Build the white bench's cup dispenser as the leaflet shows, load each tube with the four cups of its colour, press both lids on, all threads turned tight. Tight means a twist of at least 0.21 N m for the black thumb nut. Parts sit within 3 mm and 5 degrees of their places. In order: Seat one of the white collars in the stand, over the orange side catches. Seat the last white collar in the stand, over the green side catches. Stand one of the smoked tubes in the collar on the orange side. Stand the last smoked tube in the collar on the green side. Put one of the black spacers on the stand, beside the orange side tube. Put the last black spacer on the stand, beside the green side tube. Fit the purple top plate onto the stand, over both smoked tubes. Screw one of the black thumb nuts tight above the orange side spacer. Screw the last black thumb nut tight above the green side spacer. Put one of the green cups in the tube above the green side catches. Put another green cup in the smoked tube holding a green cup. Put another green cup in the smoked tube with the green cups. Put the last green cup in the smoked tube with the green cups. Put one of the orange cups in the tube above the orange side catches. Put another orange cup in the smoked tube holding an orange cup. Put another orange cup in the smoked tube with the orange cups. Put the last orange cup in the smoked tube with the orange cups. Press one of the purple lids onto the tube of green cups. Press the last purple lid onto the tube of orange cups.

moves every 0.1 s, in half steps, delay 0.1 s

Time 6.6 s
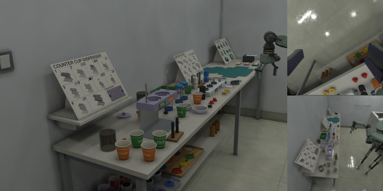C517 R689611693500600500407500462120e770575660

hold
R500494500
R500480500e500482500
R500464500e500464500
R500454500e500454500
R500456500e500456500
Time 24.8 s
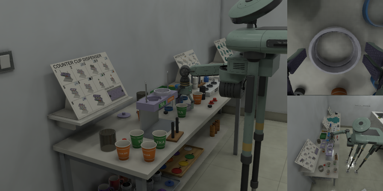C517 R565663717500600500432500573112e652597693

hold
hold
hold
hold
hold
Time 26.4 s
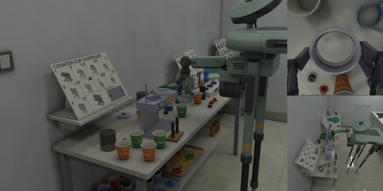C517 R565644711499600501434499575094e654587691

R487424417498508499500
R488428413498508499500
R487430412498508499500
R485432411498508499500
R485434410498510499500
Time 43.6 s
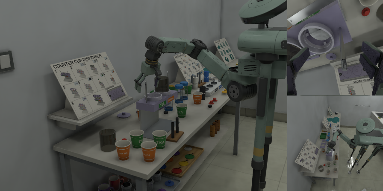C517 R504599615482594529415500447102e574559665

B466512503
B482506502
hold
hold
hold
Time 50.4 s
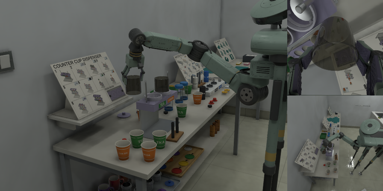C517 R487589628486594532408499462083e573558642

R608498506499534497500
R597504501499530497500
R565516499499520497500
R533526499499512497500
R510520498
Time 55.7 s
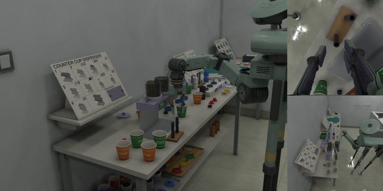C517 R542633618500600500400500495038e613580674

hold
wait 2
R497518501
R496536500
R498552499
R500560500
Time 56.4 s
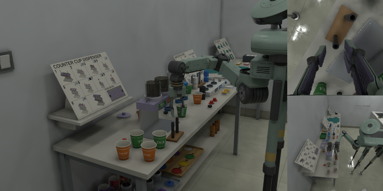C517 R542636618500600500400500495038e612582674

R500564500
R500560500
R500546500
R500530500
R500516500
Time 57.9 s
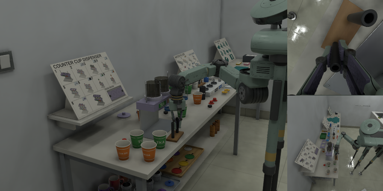C517 R542654618500600500400500495013e611590676

hold
hold
R500478500
R499456502500502500500
R502430512500508500500
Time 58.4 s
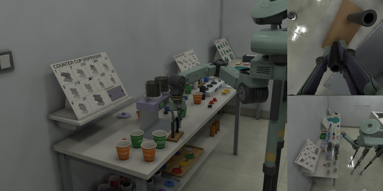C517 R542654618500600500400500495013e611589675

R503414523500516500500
R505406535500524500500
R506406544501532498500
R507404551501536498500
R507406551501536498500
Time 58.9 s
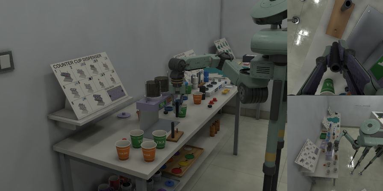C517 R542631625500600500401499512013e618578674

R507406551500536500500
R505406550500536500500
R505404552500536500500
R505406552501536498500
R502408553501536498500
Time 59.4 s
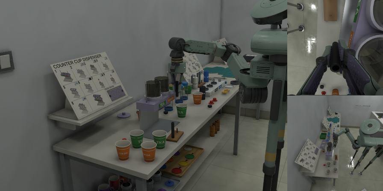C517 R544605638499600500410500544013e626566671

R498406553500536500500
R492412557500536500500
R483416562500536500500
R466436566503532499500
R453456567503526499500
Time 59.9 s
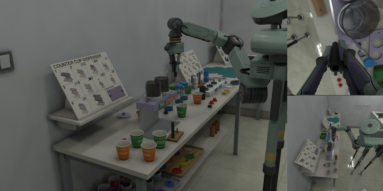C517 R543581653500600499429501571013e625555665

R454480559
R465498542502506501500
R482504523
hold
R497502501
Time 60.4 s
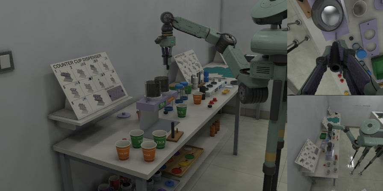C517 R534575665500600499439501579013e615553662

hold
hold
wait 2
R499500502
hold
hold
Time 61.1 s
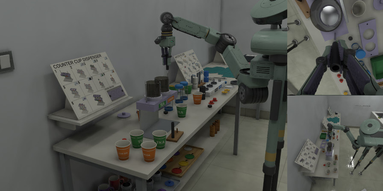C517 R533576666500600500439500579013e615553662

hold
R501502498
hold
R503506499499498502500
R503508499
R500510500
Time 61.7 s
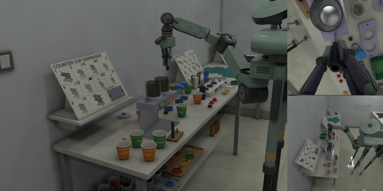C517 R534577665499600500438500578013e616553662

R498512499
R500512500
R500510500
R500506500
hold
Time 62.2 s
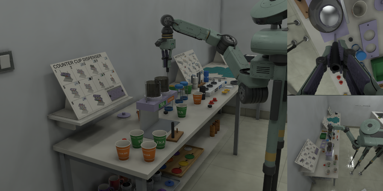C517 R534579665499600500438500578013e617554663

hold
R500518500
R500540500
R500562500
R502572501
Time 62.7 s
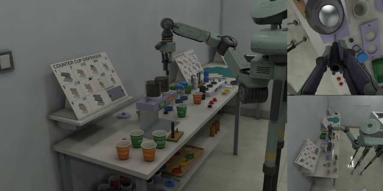C517 R533583665499600500438500578013e618556665

R500578500
R500576500
R500562500
R502544501
R500528500
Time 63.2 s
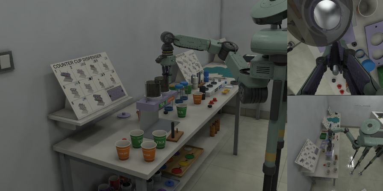C517 R533603665500600500438500578013e621565670

R500520500
hold
hold
hold
hold
R500500500500500500515
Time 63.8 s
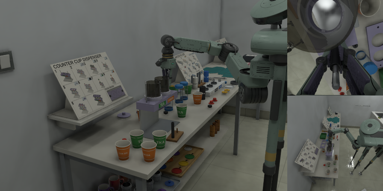C517 R534607665499600500438500578013e622567671

hold
hold
hold
hold
hold
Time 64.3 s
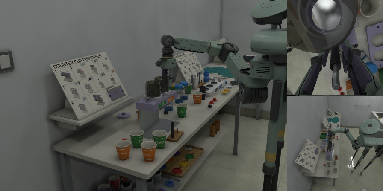C517 R534607665499600500438500578028e622567671

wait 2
R500480500
R500458500
R500430500
R500410500
R490402498
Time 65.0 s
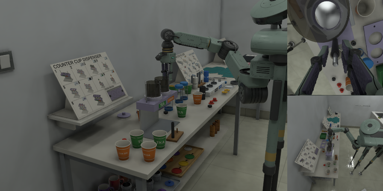C517 R534596665499600499438500578028e621563669

R482404491
R486438455503498499500
R494472420503496499510
R505496398
R512510397500498500500e497504503
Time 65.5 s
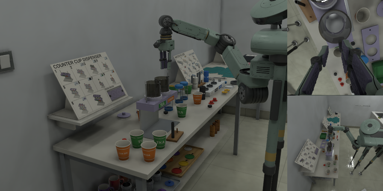C517 R531579654499600501437499577029e614554662

R513524399498498499500e494514508
R511538405498496499500e493512506
R509554411
R508566417498498499500
R505580426498498499500e472544521
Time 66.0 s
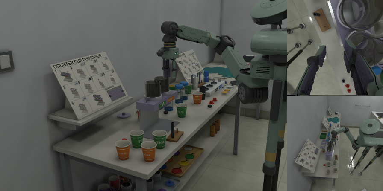C517 R534588629500600501435499576038e613555663

R501586434e465554522
R498590441498498499500
R499590445
R500590448499498502500
R499592450499498502500
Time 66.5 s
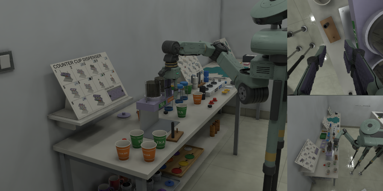C517 R534611612500600501434499575038e606564666

R498590452
R498578458498498499500
R501562472
R501542487
R500522496
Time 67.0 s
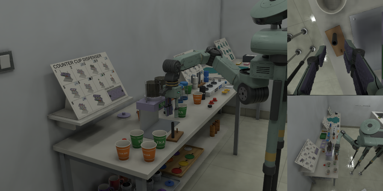C517 R534632602500600501433500574038e598570666

hold
R500500500
hold
R500502500
R500514500
R502530501
R499548502
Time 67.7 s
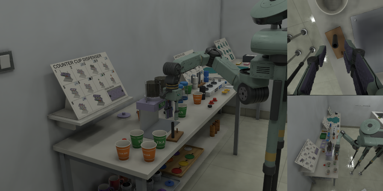C517 R534635602500600500433500574038e597572667

R499562502
R500566500
R500560500499498502500
R500546500
R500532500
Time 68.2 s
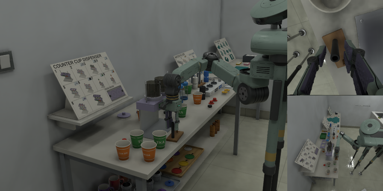C517 R534650602500600500432500574038e595579668

R500516500
hold
R502500501
R503500499500500500462
R500500500
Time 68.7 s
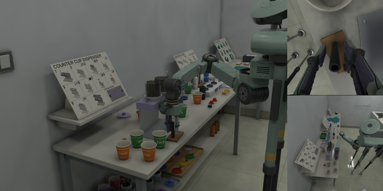C517 R534654602500600500432500573038e595581668

hold
hold
hold
hold
hold
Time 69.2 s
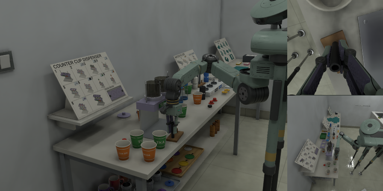C517 R534654602500600500432500573014e595581668

hold
hold
hold
R500478500
R498454499
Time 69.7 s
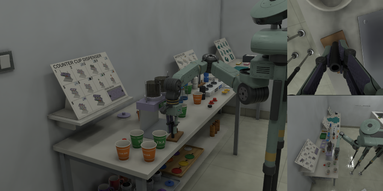C517 R534654602500600500432500573014e595581668

R487426501500498500500
R476412501501494498500
R466400503501486498500
R461398505500478500500
R458396507500476500500
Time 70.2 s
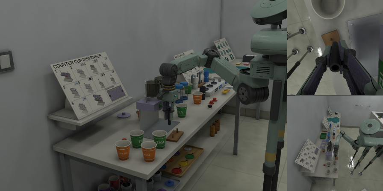C517 R529632603500600500427500569014e595573666

R458396508500476500500
R458396508500474500500
R460400507502474501500
R460398507502474501500
R458396508502474501500
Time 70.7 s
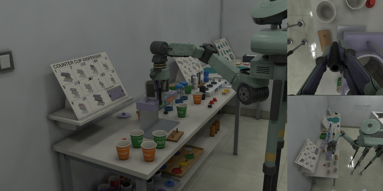C517 R518605605500600500413500550014e589565659

R456400512500474500500
R455400514500474500500
R453406520502474501500
R453420526502476501500
R458456533502482501500
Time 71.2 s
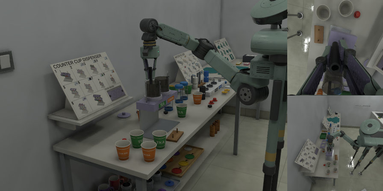C517 R507579608500600499404500528014e580557648

R466490536502488501500
R479506524
hold
R500500500
hold
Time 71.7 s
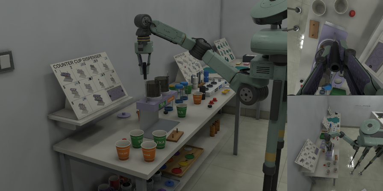C517 R501576614500600500402500521014e576556643

hold
R501502498
R503504497
R503508499
R500510500
R500512500
